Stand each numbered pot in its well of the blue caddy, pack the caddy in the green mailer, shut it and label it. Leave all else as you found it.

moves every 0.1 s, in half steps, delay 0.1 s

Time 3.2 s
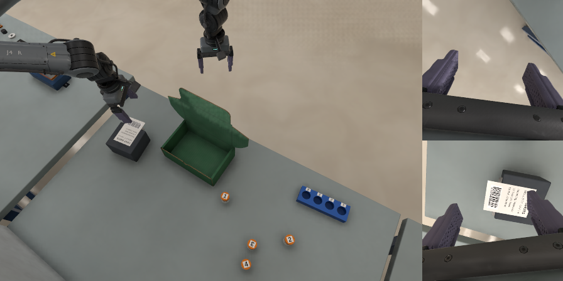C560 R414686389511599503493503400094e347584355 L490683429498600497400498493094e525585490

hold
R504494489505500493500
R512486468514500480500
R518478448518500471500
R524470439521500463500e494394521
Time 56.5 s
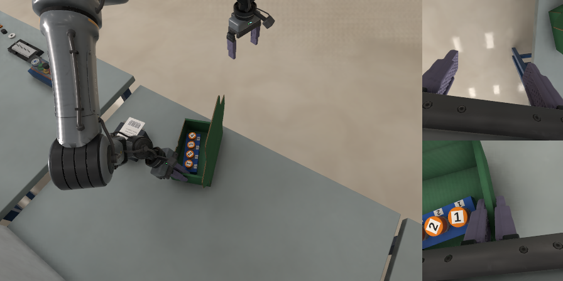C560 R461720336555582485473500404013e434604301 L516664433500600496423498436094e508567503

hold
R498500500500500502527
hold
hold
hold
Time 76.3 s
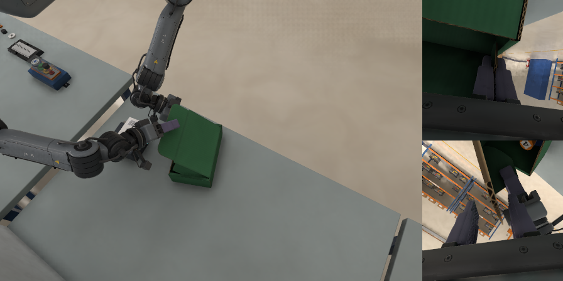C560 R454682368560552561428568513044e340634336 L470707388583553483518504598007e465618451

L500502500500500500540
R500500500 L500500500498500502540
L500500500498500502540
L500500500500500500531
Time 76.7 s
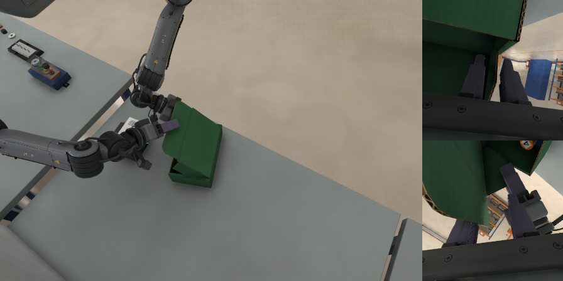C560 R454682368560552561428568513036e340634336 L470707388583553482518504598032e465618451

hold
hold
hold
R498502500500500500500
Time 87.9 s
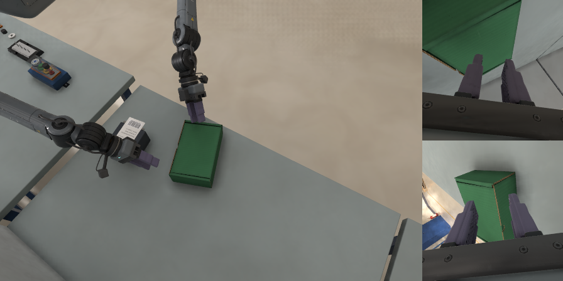C560 R436701341568572487429569514046e316635374 L471700384516566427569440461030e468620502

L413496561470532474500e468498561
L413496561470532474500e470498551
L413498563471532472500e472500543
L413496563470530474500e475500536
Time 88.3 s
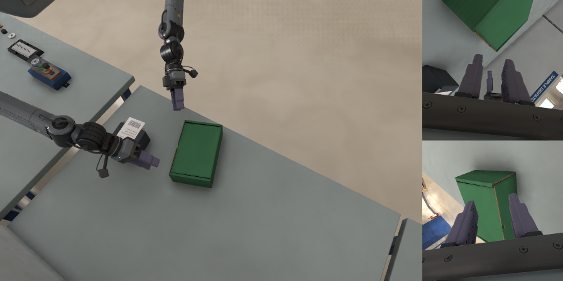C560 R436701341568572487429569514046e317634374 L452699398507546411546420462030e462620516

L413496563472530474500
L411498565472532474500
L413496565470532474500
L413496565470532474500
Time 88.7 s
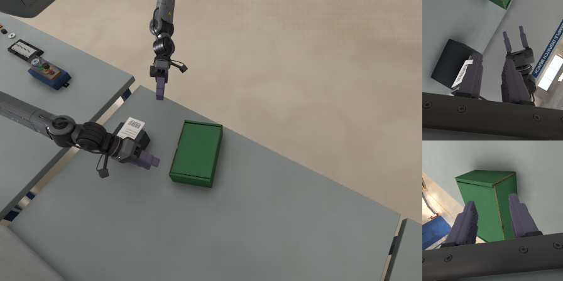C560 R436701341568572487429569514046e317635374 L432698412492526404520406473030e456620523

L411496565472532474500
L418498560474528477500
L450498537484518487500
L484500511
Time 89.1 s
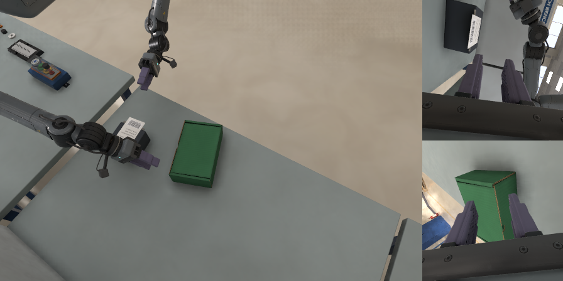C560 R436701341568572487429569514046e317635374 L414697425474510404499400491030e453621525

hold
L500500498500500500500
hold
B501499499
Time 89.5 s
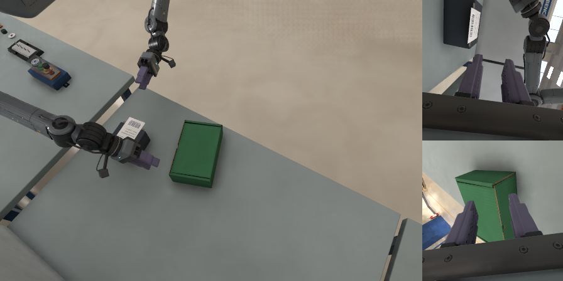C560 R436701341568572487429569514046e317635374 L413697426473509404498400492030e453621525

B506492489
B514480472
B520469458
B522467454
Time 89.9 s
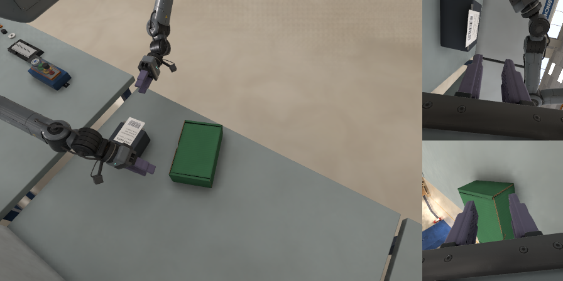C560 R432701332567572483430569518046e315635372 L414697417468509406497400491030e457621517

B518473463
B509486482
hold
hold
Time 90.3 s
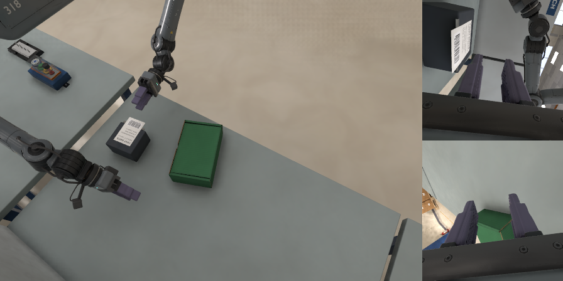C560 R424701313566572477432569524046e310635365 L414697400459509409496400492030e467621494

hold
hold
hold
hold
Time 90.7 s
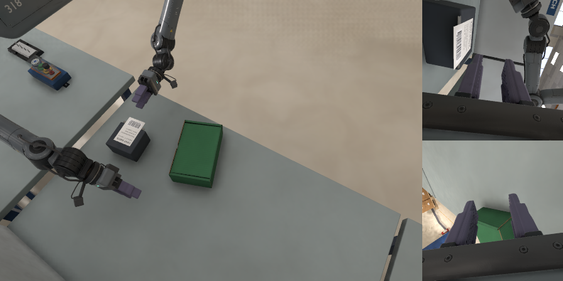C560 R424701315566572478432569524046e310635365 L414697402459509409496400492030e466621495

hold
hold
L498530498
L494562497
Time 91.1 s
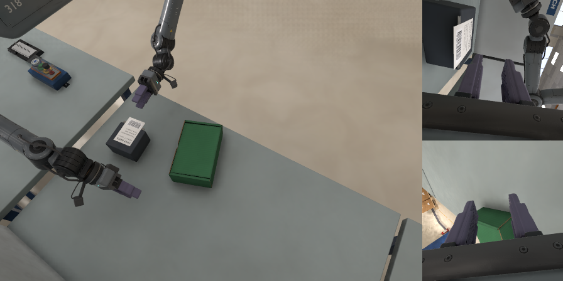C560 R424701315566572478432569524046e310635365 L414698402459509409496400492030e466621495

L491566492
L492558488
L492538478
L485518469
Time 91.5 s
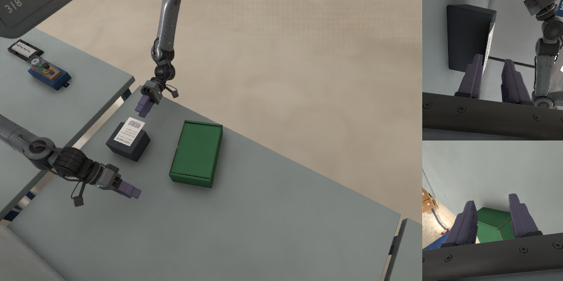C560 R424701315566572478432569524046e310635365 L412711400459509409497400492030e458629489

L484510464
L485506469
L490502480
hold
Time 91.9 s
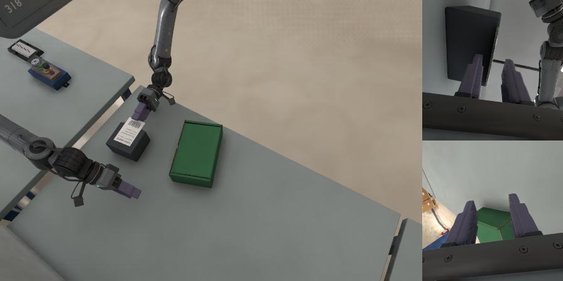C560 R424701315566572478432569524046e310635365 L409713393459509409497400492030e454633483

hold
hold
L500500500500502500470
hold
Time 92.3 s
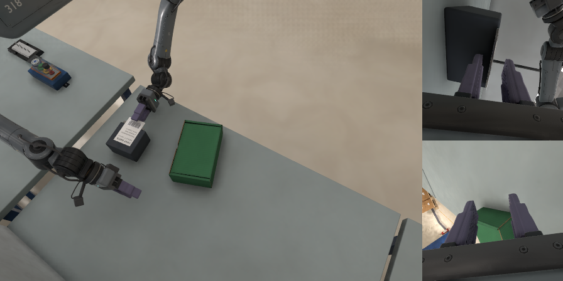C560 R424701315566572478432569524046e310635365 L409713393459509409497400492030e454633483

hold
hold
hold
hold
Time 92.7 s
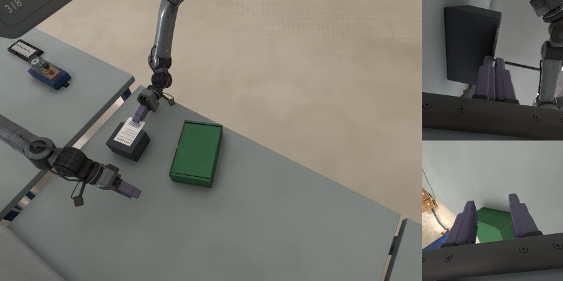C560 R424701315566572478432569524046e310635365 L409713393459509409496400492001e454633483

L502498500
L503470505
L506440511
L512428514
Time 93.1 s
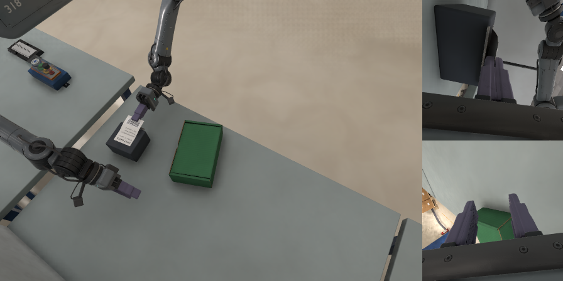C560 R424701315566572478432569524046e310635365 L409708393459509409496400492000e457632484

L517426507502498498500
L532428490507496497500
L555436476511494496500e556446519
L576460463515492497500e548454505
